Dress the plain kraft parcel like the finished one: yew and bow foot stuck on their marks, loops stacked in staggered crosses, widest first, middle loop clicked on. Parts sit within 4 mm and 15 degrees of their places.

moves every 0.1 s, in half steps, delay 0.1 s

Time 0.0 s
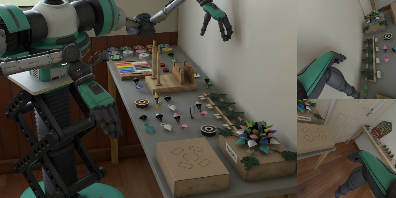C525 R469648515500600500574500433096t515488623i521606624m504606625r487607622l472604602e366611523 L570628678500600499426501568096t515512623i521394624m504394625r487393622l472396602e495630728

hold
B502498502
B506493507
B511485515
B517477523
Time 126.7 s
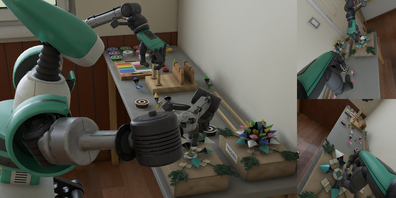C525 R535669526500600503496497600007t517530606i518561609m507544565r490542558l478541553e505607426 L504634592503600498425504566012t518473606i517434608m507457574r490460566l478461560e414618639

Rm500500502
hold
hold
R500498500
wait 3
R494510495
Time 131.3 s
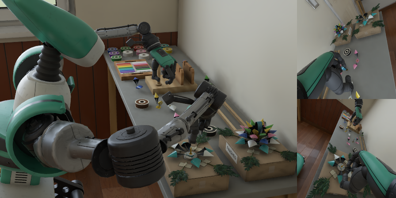C525 R530652506491599507501493600013t517527606i517566608m506544574r490540566l478539559e492608408 L517664628502600497426503567015t518475606i517431608m507457574r490460566l478461560e417623639

R480440406 L531576588
R482442407 L531576583e555502495
R483444414 L526568570
R485450424 L520560556501500498500
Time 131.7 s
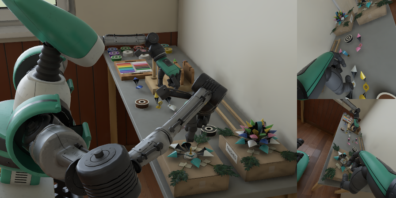C525 R527642489491599507501493600013t517527606i517566608m506544574r490540566l478539559e484612400 L522679644502600498426503567015t518475606i517431608m507457574r490460566l478461560e425624639

R487460439 L510550531
R491470454 L506536512
R495482473 L502520501
hold
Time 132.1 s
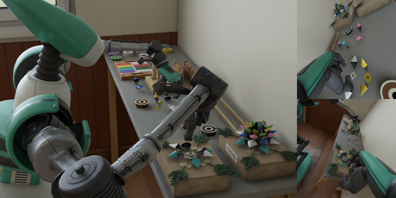C525 R525634477491599507501494600013t517527606i517566608m506544574r490540566l478539559e477615395 L524688650502600498426503567015t518475606i517431608m507457574r490460566l478461560e432627638

hold
hold
hold
hold
L500514504
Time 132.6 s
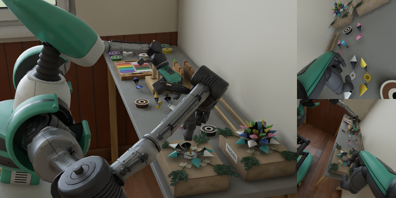C525 R525634477491599506501494600013t517527606i517566608m506544574r490540566l478539559e477615395 L524688650503600498426503567015t518475606i517431608m507457574r490460566l478461560e432627638

L501530507500498500500
L500536504
L499532502
L500526500
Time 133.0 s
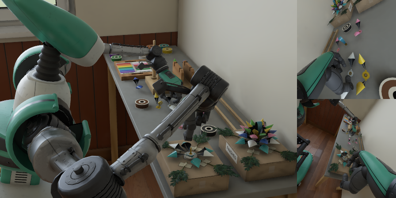C525 R525634477491599506501494600013t517527606i517566608m506544574r490540566l478539559e477615395 L524695651502600498425503566015t518475606i517431608m507457574r490460566l478461560e434629637

L500520500
L498514499
L500510500
L500506500
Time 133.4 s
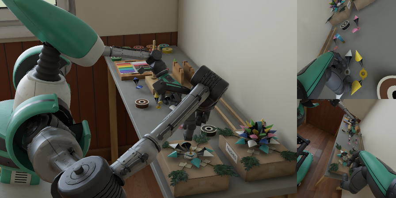C525 R525634477491599506501494600013t517527606i517566608m506544574r490540566l478539559e477615395 L524699651503600498425503566015t518475606i517431608m507457574r490460566l478461560e434631637

hold
hold
Lt500495501i500505500
hold
Li500505500
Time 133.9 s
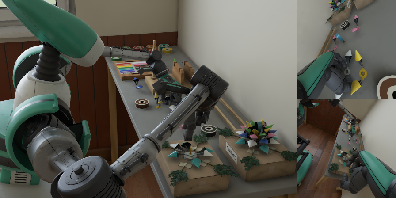C525 R525634477491599506501494600013t517527606i517566608m506544574r490540566l478539559e477615395 L524698651503600498425503566010t517472606i517435608m507457574r490460566l478461560e434631637

Lt500498500i500505500
Li500505500
Lt500498500i500505500
Lt500500499i500502499
Lt500497498i500503498m500500497r500500497l501500497
hold
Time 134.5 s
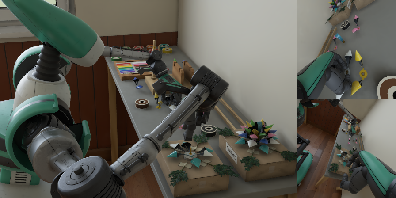C525 R525634477491599506501494600013t517527606i517566608m506544574r490540566l478539559e477615395 L524698651503600498425503566008t517471606i518439608m507457574r490460566l478461560e434631637

Lt500496499i501505498m500500497r500500497
Lm500500497r500500497l501500497
hold
Lm500500497r500500497
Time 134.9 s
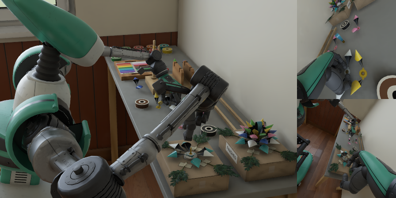C525 R525634477491599506501494600013t517527606i517566608m506544574r490540566l478539559e477615395 L524698651503600498425503566007t518470607i518438608m507457569r490460562l479461555e434631637

L500492500m500500497l500499498
L499472497
L501450485500502500500t500497498m500499498r500499499
L501434461500508500500t500498498i501504498m500499500r500498499l500499500
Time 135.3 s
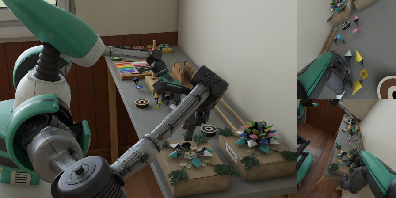C525 R525634477490599506501494600013t517527606i517566608m506544574r490540566l478539559e477615395 L524695651503600498425503566007t518470607i518438608m507457566r490460559l479460553e433629638

L505434434500512500500r499498500e485474504
L508440409500514500500m500500502l500500501e488474503
L509452393500518500500r500500501e493482501
L508462386500522500500e507488499
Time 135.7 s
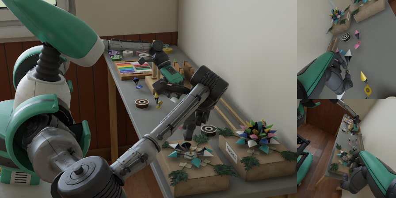C525 R525634477491599506501494600013t517527606i517566608m506544574r490540566l478539559e477615395 L526682636503600498431503572008t518470607i518438608m507456567r490458559l478459554e430624638

L508472384499524502500e515492496
L509478383499522502500e520490494
L508482380500520500500e523488493
L508480380498520499500e531486490
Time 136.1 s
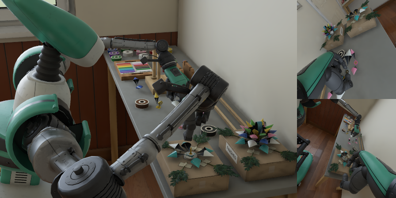C525 R525634477491599506501494600013t517527606i517566608m506544574r490540566l478539559e477615395 L528677611502600498444502583007t518470607i518438608m507456567r490459560l478460554e434622637

L508482382498520499500e539488488
L510482381498520499500e545488484
L510482381500520500500e552486478
L509482383500520500500e557484474
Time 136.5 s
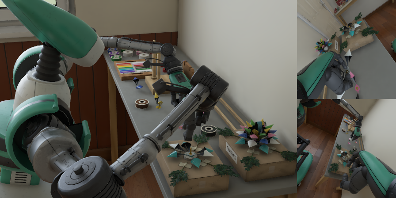C525 R525634477491599506501494600013t517527606i517566608m506544574r490540566l478539559e477615395 L530673586501600497456503590007t518470607i518438608m507456567r490459560l478460554e443619634

L508482382498520499500e558486470
L508482382498520499500e564488464
L508480380498520499500e564484458
L508480380498524499500e569484449
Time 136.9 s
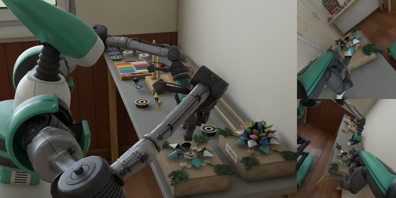C525 R525634477491599506501494600013t517527606i517566608m506544574r490540566l478539559e477615395 L532669561501600497470503595007t518470607i518438608m507456567r490459560l478460554e456616626

L508480382498522499500
L508478384500518500500
L508484395500514500500
L506498412498512499500e545496448
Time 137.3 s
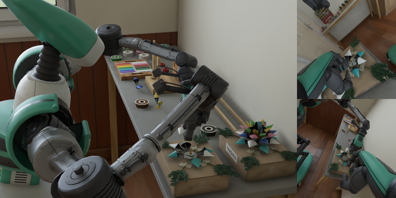C525 R525634477491599506501494600013t517527606i517566608m506544574r490540566l478539559e477615395 L534665537500600497484503599007t518470607i518438608m507456567r490459560l478460554e470614614

L503512442498508499500
L501524474t499498498
L500524496
L499512502t499498499
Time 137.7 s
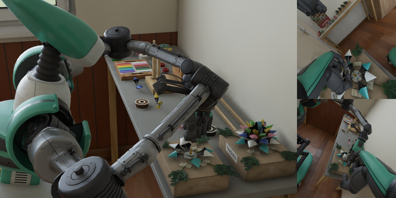C525 R525634477491599506501494600013t517527606i517566608m506544574r490540566l478539559e477615395 L534668526500600497489503599007t518470607i518438608m507456567r490459560l478460554e474615609

hold
Lt499499499
hold
L498506504
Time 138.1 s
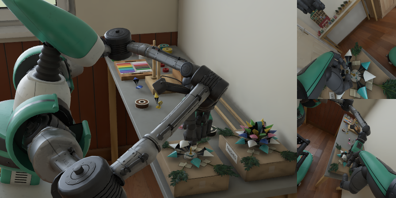C525 R525634477491599506501494600013t517527606i517566608m506544574r490540566l478539559e477615395 L534669526500600497489503599008t518470607i518438608m507456567r490459560l478460554e474615609

L495516506
L495522506
L499520502
L504516497
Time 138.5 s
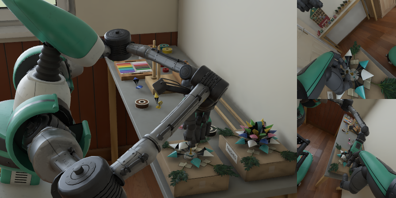C525 R525634477491599506501494600013t517527606i517566608m506544574r490540566l478539559e477615395 L534672527500600497489503599008t518470607i518438608m507456567r490459560l478460554e474617610

L504510495
L504506497
L504504497
L501506498
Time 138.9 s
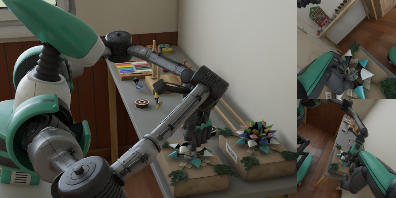C525 R525634477491599506501494600013t517527606i517566608m506544574r490540566l478539559e477615395 L535675527500600497489503599008t518470607i518438608m507456567r490459560l478460554e475618609

L500506500
L500506500
hold
hold
